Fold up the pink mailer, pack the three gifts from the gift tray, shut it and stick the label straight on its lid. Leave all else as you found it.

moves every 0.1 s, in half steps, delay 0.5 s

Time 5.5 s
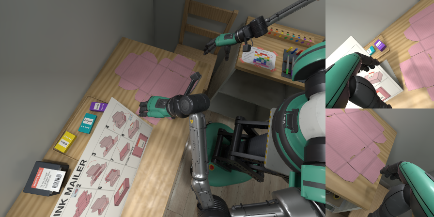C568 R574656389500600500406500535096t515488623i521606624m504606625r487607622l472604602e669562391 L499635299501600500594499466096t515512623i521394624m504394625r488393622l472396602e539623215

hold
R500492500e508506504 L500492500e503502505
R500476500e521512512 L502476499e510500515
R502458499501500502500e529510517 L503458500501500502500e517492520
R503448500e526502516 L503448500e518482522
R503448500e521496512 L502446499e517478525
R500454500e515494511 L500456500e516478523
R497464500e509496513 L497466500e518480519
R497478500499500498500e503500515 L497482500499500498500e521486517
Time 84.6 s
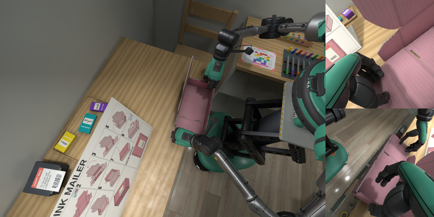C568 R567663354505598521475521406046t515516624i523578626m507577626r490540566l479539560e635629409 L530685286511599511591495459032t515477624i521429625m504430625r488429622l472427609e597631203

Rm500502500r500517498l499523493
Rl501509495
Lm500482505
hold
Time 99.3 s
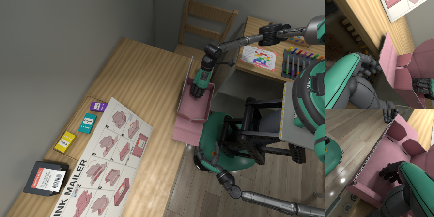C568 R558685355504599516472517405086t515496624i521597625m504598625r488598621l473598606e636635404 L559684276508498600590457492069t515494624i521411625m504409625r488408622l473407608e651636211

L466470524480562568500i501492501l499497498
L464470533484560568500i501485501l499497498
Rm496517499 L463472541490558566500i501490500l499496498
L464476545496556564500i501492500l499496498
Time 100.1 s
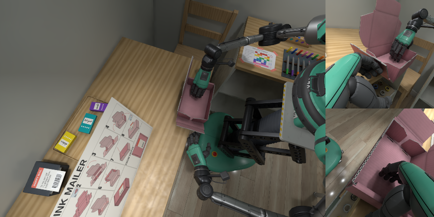C568 R558685355504599516472517405086t515496624i521597625m504597625r488598621l473598606e636635404 L551673280550560562561526425055t515488625i521418625m504417625r488416622l473418611e620639205

Rm497517499 L487498541515520538500i500500499l499496498
L488500538516518533500l499496498
L493508542511514526500i500500499l499496498
L496514547506512523500l499497498
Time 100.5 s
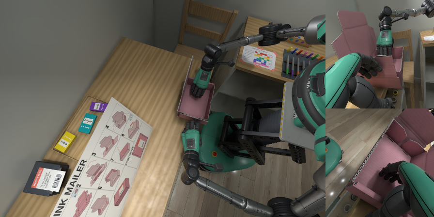C568 R558685355504599516472517405086t515496624i521597625m504598625r488598621l473598606e636635404 L546669289539578548517546413059t515489625i522414626m504417625r488416622l473418611e604641211

L501518546501510519500i500500501l499497498
R501524502m496518499 L501520543498508514500i499499501l499497498
L502524540497504510500l499496498
L503530532497502507500i499501500l499496498
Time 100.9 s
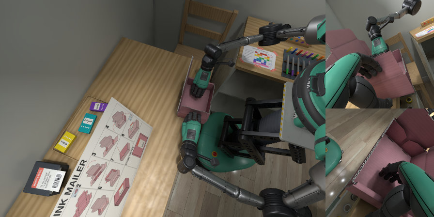C568 R558685355504599516472517405087t515496624i521597625m504598625r488598621l473598606e636635404 L543669298525581553490556418058t515490625i522416625m504417625r488416622l473418611e600644217

L502530520m500497502l499496498
L499528513
L497522507l499497498
L497516502l499497498
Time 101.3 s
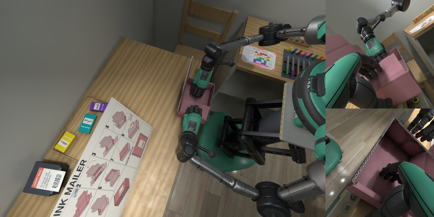C568 R558685355504599516472517406087t515496624i521597625m504598625r488598621l473598606e636635404 L544672307518584552477555420057t515490625i521416625m504420624r488416622l473418611e597646223

Li501501500l499497498
Lm500501500l499496498
Ll499496498
Li500501500m500501499l499496498
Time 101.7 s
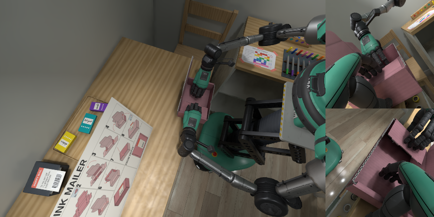C568 R558685355504599516472517405087t515496624i521597625m504598625r488598621l473598606e636635404 L545677311516584551475554419059t515490625i521416625m504415626r488416622l473418611e597647226

Rm496517499 L496504501497500500500t500497500r500503500l499494498
L496506501490500503500t500495500r500505500l499496498
L494506502482500506500l499497498
L494508502477500506500t500496500r500505500l500497498
L494508502476500507500t500496500r500500499l499497498
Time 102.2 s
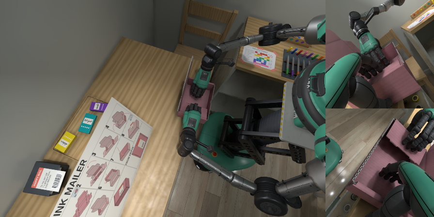C568 R558685355504599516472517405087t515496624i521597625m504598625r488598621l473598606e636635404 L545678311516584551475554419058t515490625i521417625m504416626r488416622l473418611e598648226

L496508501476500507500t500496500l499497498
L496508501477500506500t499496500r500499500l499492498
L497510500478500503500t499496500
L497510500479500505500t500496500
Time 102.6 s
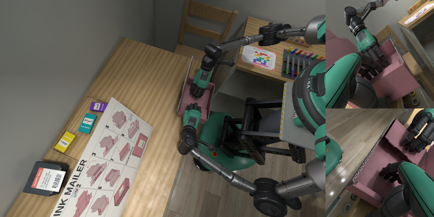C568 R558685355504599516472517405087t515496624i521597625m504598625r488598621l473598606e636635404 L544679311514589544474546415053t515485625i521417625m504416625r488420622l473417611e596647226

L496510498482500506500t500496500
L495508496483500504500t500496500
L496508498485500503500t500497500
L494508499485500503500t500497500
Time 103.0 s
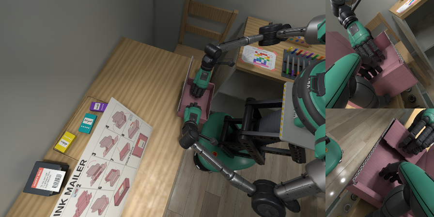C568 R558685355504599516472517405087t515496624i521597625m504598625r488598621l473598606e636635404 L544681311509596528472530409049t515481625i521417625m504416625r488420621l473414610e593645224

L496508498487500502500t500497500
L495506496490500503500t500497500
L495508496490500503500t500497500
L495508496490500503500t500497500
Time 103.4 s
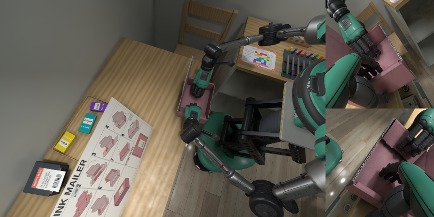C568 R558685355504599516472517405087t515496624i521597625m504598625r488598621l473598606e636635404 L544682310506599516471517406044t515476625i521417625m504416625r488419622l472410609e591643224

L495506496491500501500t500497500
Rm496516499 L495504496493500500500t500497500
L495504496494500502500t500497500
L495504496494500502500
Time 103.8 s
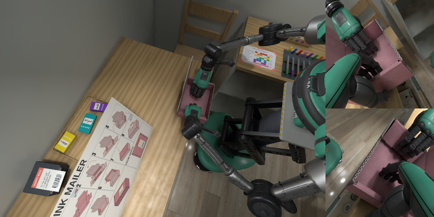C568 R558685355504599516472517405087t515496624i521597625m504598625r488598621l473598606e636635404 L543683309503600507471508405041t515473625i521417625m504416625r488419622l472410609e589643224

L496504498t500498500
Rm496516500 Lt500497500
hold
Lt499497500
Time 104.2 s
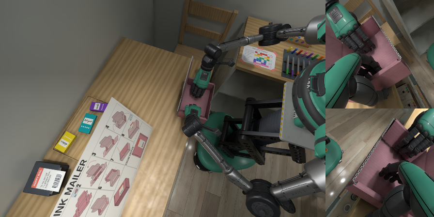C568 R558685355504599516472517405087t515496624i521597625m504598625r488598621l473598606e636635404 L543683308502600501471502404037t515469625i521417625m504416625r488419622l472410609e587642225

Lt499497500
hold
Lt500497500
Lt500497500
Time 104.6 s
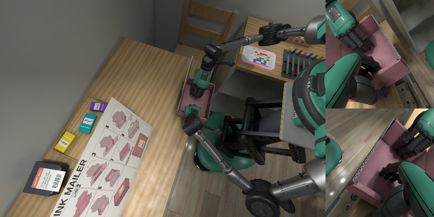C568 R558685355504599516472517405087t515496624i521597625m504598625r488598621l473598606e636635404 L543683308501600499471499404034t516466625i521417625m504416625r488419622l472410609e587642225

Lt500496499
Lt502487495i500509500m500504500r500502500
Lt504472486i499517498m500509499r500504499l500501500
Lt506463477i499524496m500512498r500507499l500502501
Ll500502501
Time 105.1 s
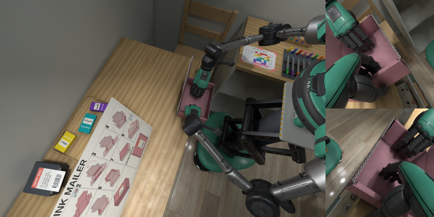C568 R558685355504599516472517405087t515496624i521597625m504598625r488598621l473598606e636635404 L543683308501600499471500404031t515463625i521417625m504416625r488419622l472410609e587642225

Rm496517499 Lt505465479i500521495m500509498r500505500l500503501
L499500506t505466480r500505500l500501500
Lr500505500
Rm496518499 Li499516496r500501500
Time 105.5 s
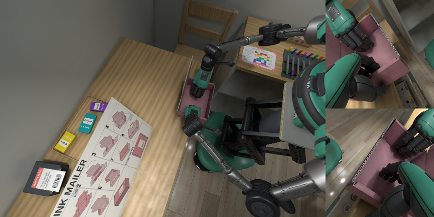C568 R558685355504599516472517405086t515496624i521597625m504597625r488598621l473598606e636635404 L543684307501600499471499404021t515458623i521421625m504421625r488422621l473411609e587642225

Li499514497r500497500
Lt505468481i499515497m500504500r500505499
Lm500504499r500505499
Rm496519498
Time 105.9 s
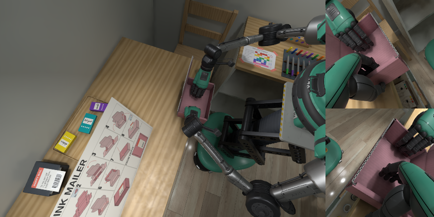C568 R558685355504599516472517405086t515496624i521597625m504597625r488598621l473598606e635635404 L543684306501600499471499404012t515454622i521427624m504426624r488427621l473415610e587642224

Li500513496r500501500
Rm496520498 Lr500499501
hold
hold
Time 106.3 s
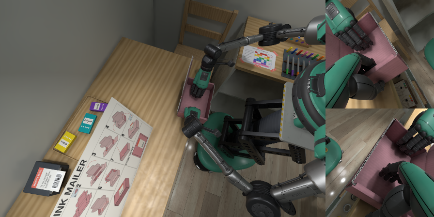C568 R558685355504599517472517406086t515496624i521597625m504597625r488598621l473598606e635635404 L542684306501600498471498404004t515451621i521432624m504431623r488429621l473416611e587641224

Lr500499500
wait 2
L500502514r500501500
L502508516t505470481
L502516516500500500500
L503522515496500501500t505468479i499513496r500499500
L503526515491500501500r500498500
L503530518487502502500
L503530518484502502500r500501500
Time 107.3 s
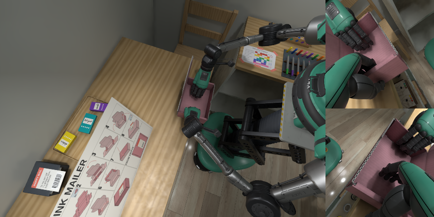C568 R558685355504599517472517406086t515496624i521597625m504597625r488598621l473598606e636635404 L542684306500600498471499404004t515451622i521433624m504431623r488430621l473416610e587641224

Rm498519499 L502530516484500502500r500504499
L503528515487500502500
L503528515488500501500r500499500
L503526515490502500500r500497501
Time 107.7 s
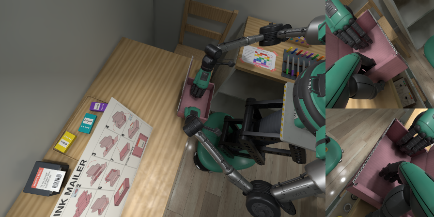C568 R558685355504598517472517406086t515496624i521597625m503597625r488598621l473598606e635634404 L542685306498600495472495404003t515451621i521433624m504431623r488429621l473415610e587641225

Rm498519499 L502526513
Rm499519499 Lr500501500
hold
Lr500501500
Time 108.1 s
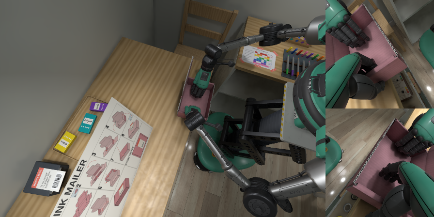C568 R558685355504598517472517406086t515496624i521597625m503597625r488598621l473598606e636635404 L542685306496599486472485405004t515452622i521434623m504432622r488432621l473415610e584641227

Lr500499500 E508500
Lr500498500 E532499
E565499
Lr500501500 E595498
Lr500504499 E609498
E604497
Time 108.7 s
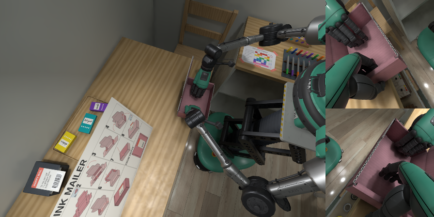C568 R558685355504598517471517406086t515496624i521597625m504597625r488598621l473598606e635635404 L542686306495598483472483406004t516452622i521434623m504432622r488431621l473415610e583641228

L503526512498500499500r500499500 E579498
Lr500496501
hold
Lr500501500
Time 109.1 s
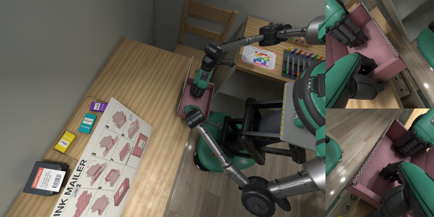C568 R558685355504598517471517406086t515496624i521597625m504597625r488598621l473598606e635635404 L542686306495598483472483406004t516452622i521434623m504432622r488429621l473415610e583641228

Rm499519499
hold
Lr500499500
hold
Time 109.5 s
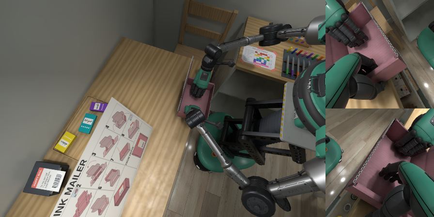C568 R558685355504598517471517406086t515496624i521597625m504597625r488598621l473598606e635635404 L542686306495598483472482406004t515452622i521434623m504432622r488430621l473415610e584641228

R502506502 L502520512
R506470500508500496500 L502508512r500501500
R508430500508502496500m499513498 L502502512
R512398504504504498500m500492501
R516404512494514494500m501485502 Lt505470481i499516496m501505499
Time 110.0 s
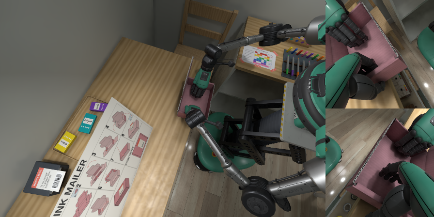C568 R558685355504598517471517406086t515496624i521597625m504598625r488598621l473598606e635635404 L542686306495598483472482406004t515452622i521434623m504432622r488430621l473414610e584641228

R514432530482534486500m501485501 Lt505468480i499517495m501507499r500505499
R508460552472550480500m501491500 L500504506
R503478572468558476500 L496506518
R501488584468560476500 L492506530498502502500
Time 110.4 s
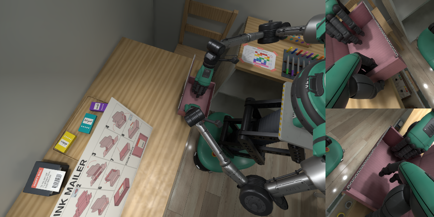C568 R559675355505598520471521407095t515496624i521597625m503615624r488598621l473598606e635633405 L542685308496598483471482406004t515450621i521431624m504430623r488429621l473414610e583641228

R503492592468560478500 L490506538498504500500
R505492596466562478500 L488504544498504500500
R505492600466562478500 L486506548498504500500
R499492604466562480500 L484506552500504502500
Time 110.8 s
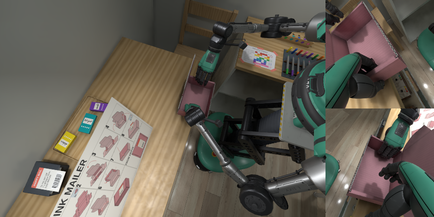C568 R562662362518598502448511415087t515496624i521597625m504599625r488598621l473598606e639629410 L542685309496598483471482406004t515449622i520431624m504430624r488430621l473414610e583641229

R491494604466562482500 L484504554500504502500
R475496602464562486500 L484504556500506502500
R455496598462560494500 L484504556498506500500
R437498594462562500500 L484504556498504500500
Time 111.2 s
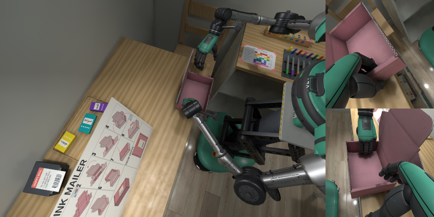C568 R564659380526591467416505445087t515496624i521597625m504598625r488598621l473598606e651628415 L540685316496598482469482407004t515449622i520431624m504430624r488430621l473414610e580642236

R421500591462562502500 L484504554500504502500
R411500589466562504500 L484504550500504502500
R405500589476560506500 L486504546500504502500
R413502583486554504500 L488504542500504502500
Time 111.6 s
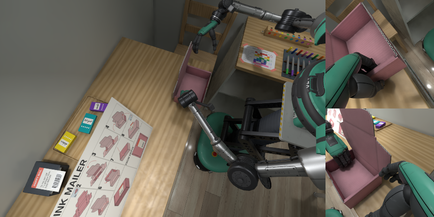C568 R560657401512575436401505487087t515496624i521597625m504598625r488598621l473598606e658626417 L537685328495598483465482408004t515449622i520431624m504430624r488430621l473414610e576641246

R429502571494544502500 L488504538
R450502548500530502500e470490500 L492504528498502500500i500518495m500507497r500505499
R476502522e486492502 L496504514
R492500504e498498502
